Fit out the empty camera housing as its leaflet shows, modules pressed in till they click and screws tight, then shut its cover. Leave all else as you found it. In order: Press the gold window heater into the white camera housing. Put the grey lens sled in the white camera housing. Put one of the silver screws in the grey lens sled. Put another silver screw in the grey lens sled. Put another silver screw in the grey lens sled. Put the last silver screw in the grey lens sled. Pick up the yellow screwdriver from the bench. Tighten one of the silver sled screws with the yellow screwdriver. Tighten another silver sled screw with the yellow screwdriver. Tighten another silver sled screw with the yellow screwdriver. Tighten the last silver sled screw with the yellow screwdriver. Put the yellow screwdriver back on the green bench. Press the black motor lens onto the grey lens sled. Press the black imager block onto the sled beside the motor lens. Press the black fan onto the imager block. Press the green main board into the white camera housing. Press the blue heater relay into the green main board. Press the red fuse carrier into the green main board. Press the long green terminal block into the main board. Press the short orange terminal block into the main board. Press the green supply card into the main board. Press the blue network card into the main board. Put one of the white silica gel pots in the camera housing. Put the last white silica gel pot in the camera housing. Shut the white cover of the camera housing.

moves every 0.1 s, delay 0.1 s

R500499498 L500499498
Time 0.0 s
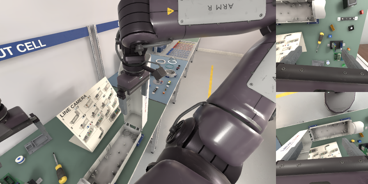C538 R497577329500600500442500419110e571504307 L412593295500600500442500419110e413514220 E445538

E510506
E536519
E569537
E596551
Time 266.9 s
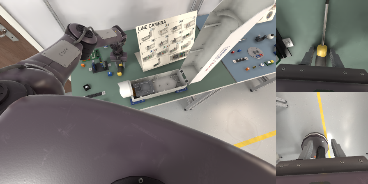C566 R630639200500600499517499401050e589527155 L467687383499600495600500496043e450574327 E520566

L499488498
L499476499
L498464500500498500500e478471508
L499458499499495499500e479469507
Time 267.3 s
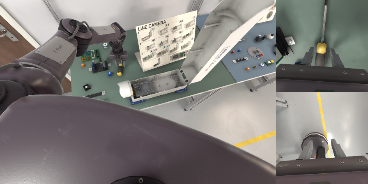C566 R630639200500600499517499401050e589527155 L467682383499600495600501496043e445570328 E520566

L501454503497484497500
L504452507495472496500
L505452509494466495500
L506452510493465495500
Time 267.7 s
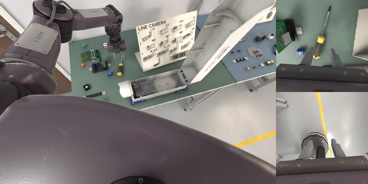C566 R631639200500600499517500401050e590527156 L469662385505600492598497520043e438558331 E520566

L505453510493465495500
L506452510494465494500e496482501
L505452510494465495500e495476501
L505452510494466495500e495473499
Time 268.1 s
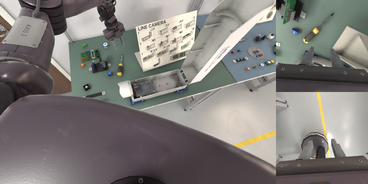C566 R630639200500600499517499401050e589527155 L472641390519598489572494569043e435551331 E520566

L505454510494467495500e494475499
L505457510495469495500e493479497
L503468508496475496500e495487497
L502478505497483497500e498490498
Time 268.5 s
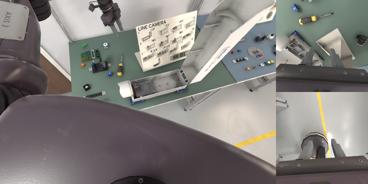C566 R631639200500600499517500401050e590527155 L475620396531595493529498596043e430540330 E520566

L500489502498492499500e501494500
Le503499501
L500499499
hold
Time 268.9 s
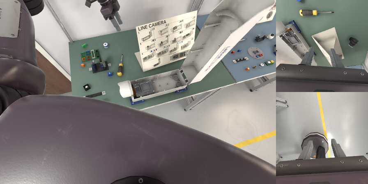C566 R631639200500600499517499401050e590527155 L475614398534594495514500599043e429537329 E520566

hold
L498500498 B501500500
B505499498
B511498494
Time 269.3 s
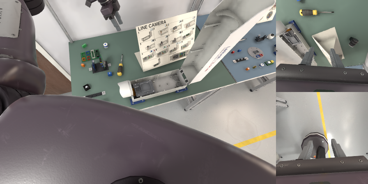C566 R631639200500600499517499401050e589527155 L475614397534594495514500599043e430537329 E520566

B520497490
L502501501500500500500 B528497487
B535496484
L500501502 B540495481
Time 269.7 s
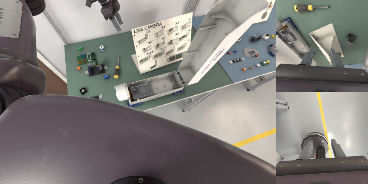C566 R631639201500600500517500401050e591527157 L476614398534594495514500599043e431537331 E520566

B544494479
B547493478
B548493477
B549493477
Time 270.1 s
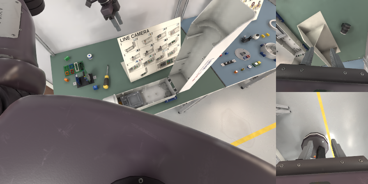C566 R631639200500600499517499401050e590527155 L476614397534594495514500599043e430537329 E520566

B548493478
B545494479
B540495480
B536495483
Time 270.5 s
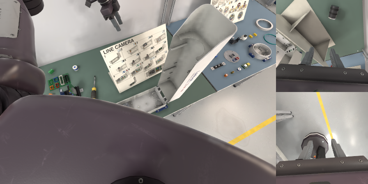C566 R630639200500600499517499401050e589527155 L475614397534594495514500599043e429537329 E520566

B530496486
B522497489
B514498493
B507499497
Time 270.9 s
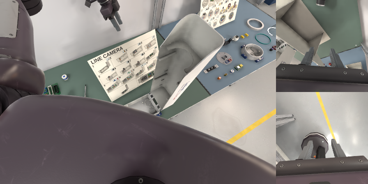C566 R630639199500600499517499401050e588526154 L475614397534594495514500599043e428536328 E520566

hold
hold
hold
hold
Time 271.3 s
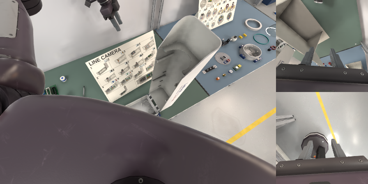C566 R630639200500600500517500401050e589527155 L475614397534594495514500599043e428536329 E520566

hold
hold
hold
hold
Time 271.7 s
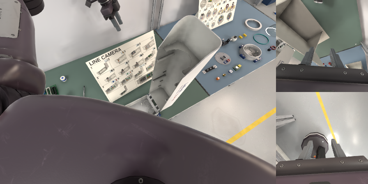C566 R631639200500600499517499401050e589527155 L475614397534594495514500599043e429537329 E520566

hold
L493508497500500502504
L487518497501501504511
L480529497501501507500
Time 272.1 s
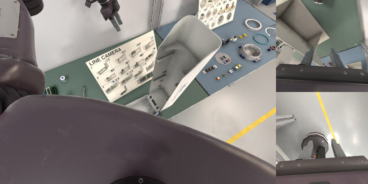C566 R631639200500600500517500401050e590527156 L474616397533594495514500599043e429537329 E520566

L473536496502501509516
L469541494502502510500
L467543494502502510500
L468544494502501510500
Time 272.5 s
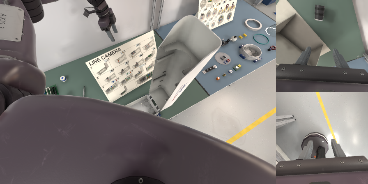C566 R631639200500600499517499401050e589527155 L464631396520598497516500599060e426542329 E520566

L468543494502501511500
L471539495502502510500
L476534495502501508500
L486526497501500505500
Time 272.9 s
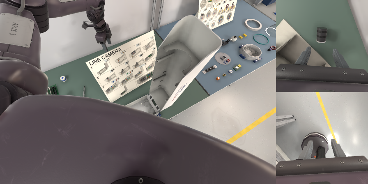C566 R631639200500600499517499401050e590527155 L450650394505600499519500598060e426550329 E520566

L495518498
L499509498
hold
L499499499
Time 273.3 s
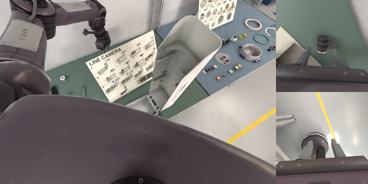C566 R631639200500600499517499401050e590527155 L447659393500600500519500598060e428555329 E520566

hold
L499501499
L499509500
L499518501
L500522500
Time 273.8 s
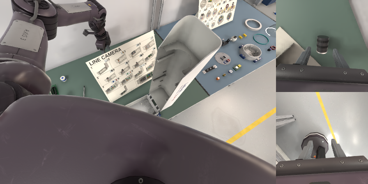C566 R631639200500600499517499401050e590527156 L446661393500600500519500598060e429556329 E520566

L500522500
L500520499
L500517499
L499515499
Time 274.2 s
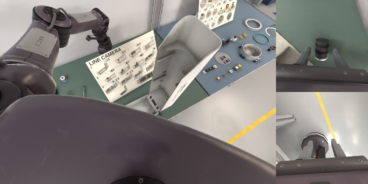C566 R631639200500600499517499401050e589527155 L447671394500600500519500598060e435563329 E520566

L499513499501500500471
L499508498
hold
L499499499
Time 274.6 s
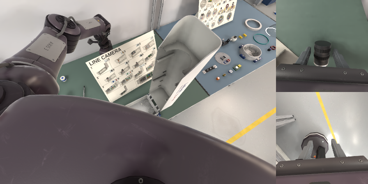C566 R631639200500600499517499401050e589527155 L447677394500600500519500598060e438568328 E520566

hold
hold
hold
hold
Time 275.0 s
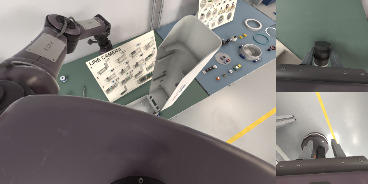C566 R631639200500600499517499401050e589527155 L447677394500600500519500598041e439568328 E520566

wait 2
L499492499
L499484499
L499476499e488479503
L499470498
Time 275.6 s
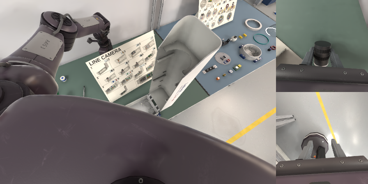C566 R631639200500600499517499401050e589527155 L446674394500600500519500598041e436565329 E520566

L499466498
L500468498
L499475498
L499483499
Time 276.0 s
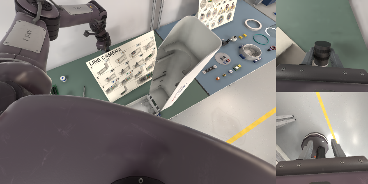C566 R631639200500600499517499401050e590527155 L447660394500600501519499598041e429555329 E520566

L499491499
hold
hold
hold
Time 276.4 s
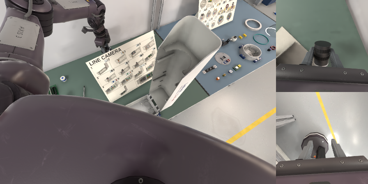C566 R631639200500600499517499401050e590527155 L446656393500600500519500598041e427552329 E520566

B497499504
B489496515
L499498498 B478491531
B468486546
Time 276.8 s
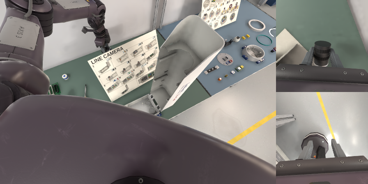C567 R630639199500600499517499401050e588527153 L446657392500600500519500598041e428552329 E520566

B460482556
B455480563
B453479567
B454479566
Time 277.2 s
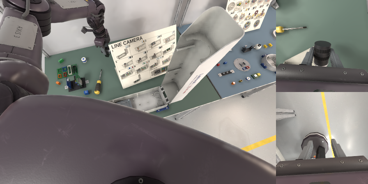C566 R631639199500600500517500401050e588527156 L447656393500600501519499598041e430552334 E520566

B459481560
B465485551
B474489538
B484493523
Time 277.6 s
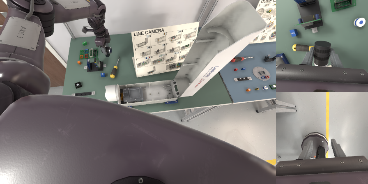C566 R631640201500600500517500401050e589527157 L447656394500600501519499598041e429553333 E520566

hold
hold
hold
hold
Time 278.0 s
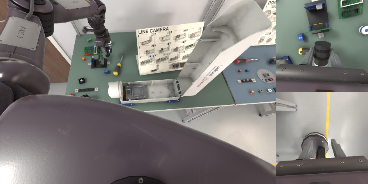C566 R631639200500600499517499401050e590527156 L447656394500600500519500598041e428553329 E520566

hold
hold
hold
hold
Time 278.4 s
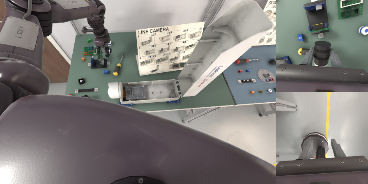C566 R631639200500600500517500401050e590527155 L446656393500600500519500598041e427552329 E520566

hold
hold
L501488495500505500500
L503475490500512500500
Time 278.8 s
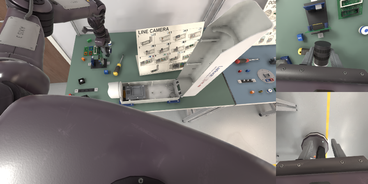C566 R631639200500600499517499401050e590527155 L447656393500600500520500598041e427552329 E520566

L506465485500519500500
L510463479500526500500
L513472474500531500500
L515485471499534500500
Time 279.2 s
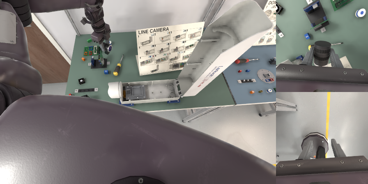C566 R631639200500600500517500401050e590527155 L451641387500600501551499586041e419543326 E520566

L517494470499536500500
L517498470500536500500
L517500469500536500500
L516499468500536499500
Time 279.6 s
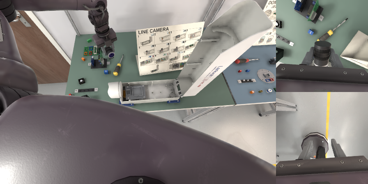C566 R631639200500600499517499401050e590527155 L458639373500600501589500545041e413538323 E520566

L516498469500536499500
L516499469499536500500
L516500469500536500500
L516499470500536500500e500501500
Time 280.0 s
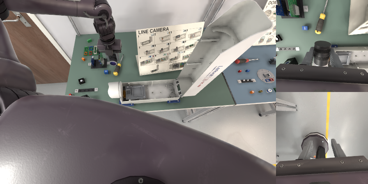C566 R631639200500600499517499401050e590527156 L466639360500600500600500490041e411536322 E520566

L516499470500536500500e501504501
L516499470500536500500
L516499470500536500500
L515499470499536500500
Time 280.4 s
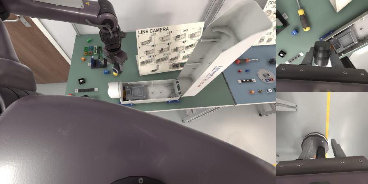C566 R631639200500600499517499401050e590527156 L473639346500600501579500438041e411536322 E520566

L515499470499536500500
L516499470500536500500
L515501470500535500500e511503506
L514504473500533500500e512507507
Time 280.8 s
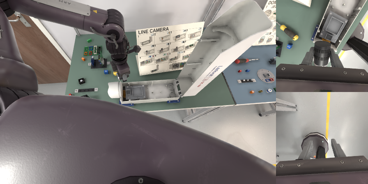C566 R631639200500600499517499401050e590527156 L481639333500600500534500406041e416535324 E520566

L508514483499521499500e512509506
L502523493499508499500
L499527498
L498527500
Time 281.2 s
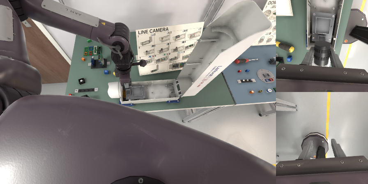C566 R630640200500600499517500401050e590527156 L484647327500600499508499400041e420539327 E520566

L498527499501500500500e505519503
L499526499e503522502
L499523499e504518501
L499518499e503513501
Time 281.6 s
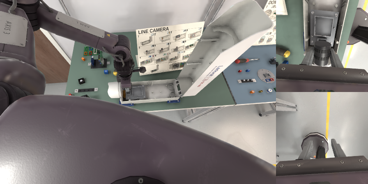C566 R631639200500600499517499401050e590527156 L484659327500600500507500400041e422547328 E520566

L499510499e502506501
hold
hold
hold
hold
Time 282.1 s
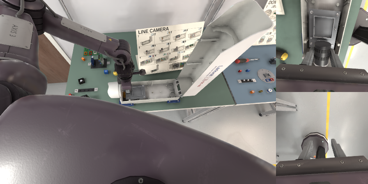C566 R631639200500600499517499401050e589527156 L484663327500600500508500400041e423550328 E520566

hold
L498499500
L498499501
hold
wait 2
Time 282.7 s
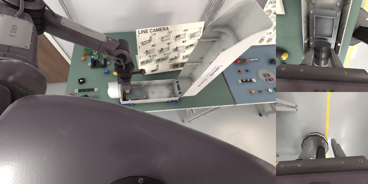C566 R631639200500600499517499401050e590527156 L484663327500600500508500400041e423550328 E520566

L498501499
L498502498
L498503498
L499503499
L499504499
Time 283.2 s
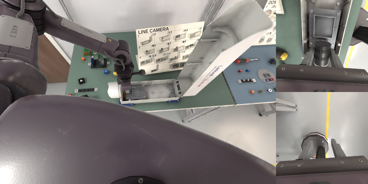C566 R631639200500600499517499401050e589527156 L484664327500600500508500400041e423551328 E520566

L499504499
hold
hold
hold
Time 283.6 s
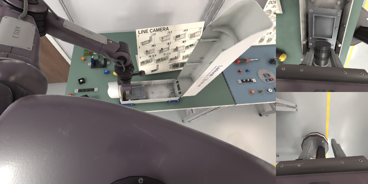C566 R631639200500600499517499401050e589527156 L484665327500600500508500400041e424552328 E520566

L499501500
L499503500
L499504499
L499504499
L499504499
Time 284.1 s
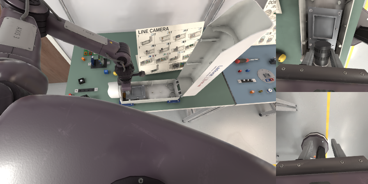C566 R631639200500600499517499401050e589527156 L484667327500600500508500400041e424552329 E520566

L498506499
L498508499
L498509499
L499509500
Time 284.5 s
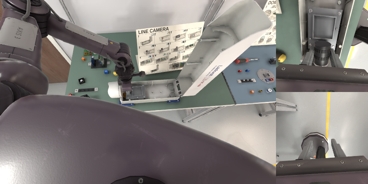C566 R631639201500600500517500401050e590527157 L484667328500600500507500400041e425553329 E520566

hold
L498507499
L498505499
L498504499
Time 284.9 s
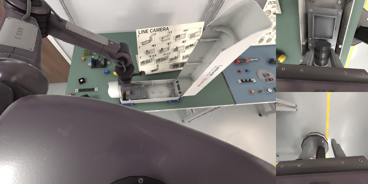C566 R631639201500600500517500401050e590527157 L484667328500600500507500400041e425553330 E520566

L499502499
hold
hold
hold
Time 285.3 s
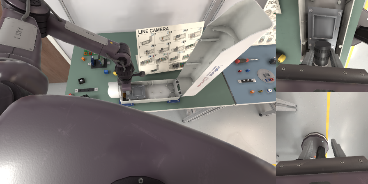C566 R631639200500600499517499401050e590527156 L484667327500600500507500400041e424553329 E520566

L499499499
hold
hold
hold
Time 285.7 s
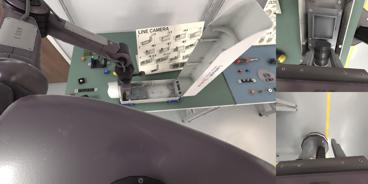C566 R631639200500600499517499401050e590527156 L484667327500600500507500400041e424553328 E520566

L499500499500500500510
L499500500500500500506
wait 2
L499499499
L498493499
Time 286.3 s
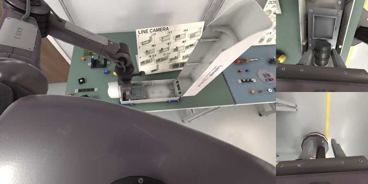C566 R631639200500600499517499401050e590527156 L484667327500600500507500400051e424553329 E520566

L498484499
L497472499500499500500
L493461498500496500506
L480461495500486500500
